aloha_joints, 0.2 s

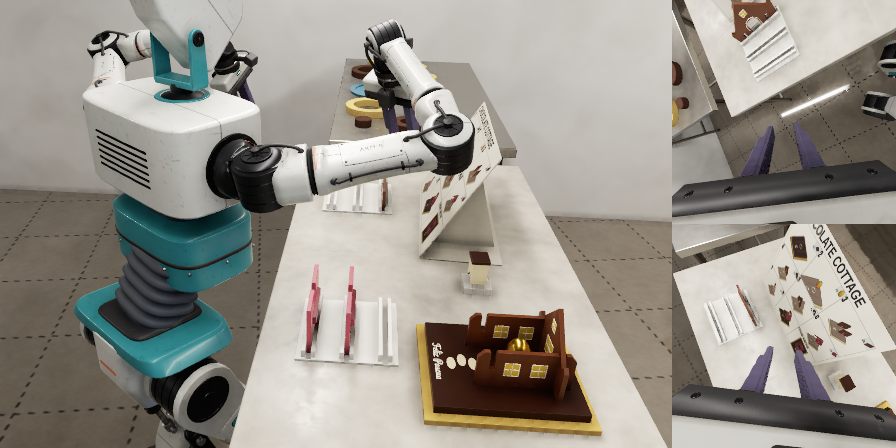R joints 104 46 -74 106 -93 98 55, 509 -198 268, 40 3 -91, 9 -100 0, 40. L joints 111 62 -85 127 -88 93 -4, 427 240 219, 37 0 -93, -86 -36 -35, 36. Torso joints 324. Base. Camera -550 -942 736, 66 59 -47, 67 -74 2
[1.934, 1.076, -1.490, 2.212, -1.541, 1.624, -0.064, 0.28, 1.816, 0.802, -1.298, 1.858, -1.627, 1.719, 0.952, 0.31, 0.324, 0.000, 0.000, 0.000]

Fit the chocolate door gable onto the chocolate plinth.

[1.933, 1.076, -1.491, 2.211, -1.541, 1.623, -0.066, 0.28, 1.795, 0.740, -1.315, 1.799, -1.659, 1.687, 0.927, 0.31, 0.324, 0.000, 0.000, 0.000]
